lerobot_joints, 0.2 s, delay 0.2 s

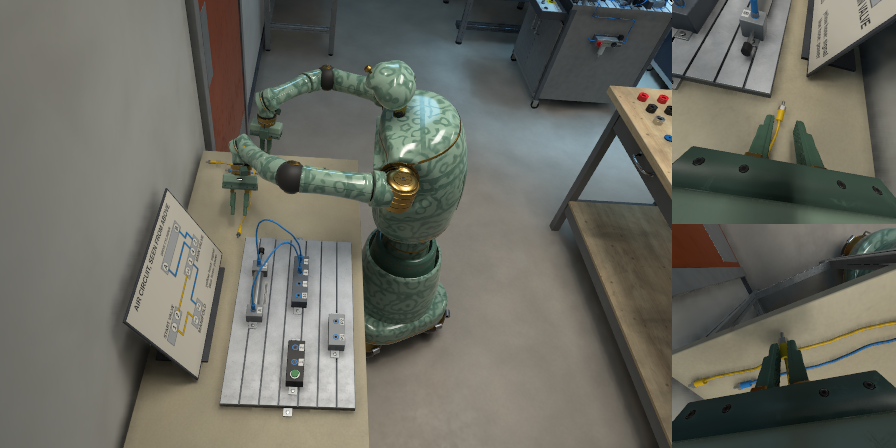R joints 94 32 -80 88 118 -104 1, 581 -134 43, 2 15 -99, -100 5 -2, 11. L joints 111 9 -115 65 136 -138 19, 605 206 64, -5 69 -72, 100 8 0, 28. Torso joints 200. Base. Camera 274 1353 1324, 1 -67 -74, -99 -9 8
{"right_j1.pos": 94.2, "right_j2.pos": 32.4, "right_j3.pos": -79.5, "right_j4.pos": 88.5, "right_j5.pos": 117.7, "right_j6.pos": -104.4, "right_j7.pos": 0.7, "right_grip.pos": 10, "left_j1.pos": 111.3, "left_j2.pos": 8.6, "left_j3.pos": -115.3, "left_j4.pos": 64.7, "left_j5.pos": 135.7, "left_j6.pos": -138.0, "left_j7.pos": 19.0, "left_grip.pos": 26, "t1.pos": 200.5, "forward.pos": 0.0, "left.pos": 0.0, "turn_left.pos": 0.0}

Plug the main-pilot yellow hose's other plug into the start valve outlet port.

{"right_j1.pos": 94.2, "right_j2.pos": 32.4, "right_j3.pos": -79.5, "right_j4.pos": 88.5, "right_j5.pos": 117.7, "right_j6.pos": -104.4, "right_j7.pos": 0.8, "right_grip.pos": 0, "left_j1.pos": 106.1, "left_j2.pos": 6.4, "left_j3.pos": -122.5, "left_j4.pos": 64.2, "left_j5.pos": 130.1, "left_j6.pos": -139.9, "left_j7.pos": 21.2, "left_grip.pos": 26, "t1.pos": 200.5, "forward.pos": 0.0, "left.pos": 0.0, "turn_left.pos": 0.0}
